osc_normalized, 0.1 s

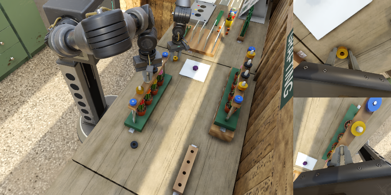R 391 -193 202, 0 0 -100, -82 -58 0, 13. L 456 198 14, 0 0 -100, -82 -58 0, 33. Camera 570 -797 847, -18 60 -78, 96 29 0

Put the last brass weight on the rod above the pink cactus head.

[0.000, 0.000, 0.000, 0.000, 0.000, 0.000, 0.53, 0.000, 0.000, 0.000, 0.000, 0.000, 0.000, 0.57]
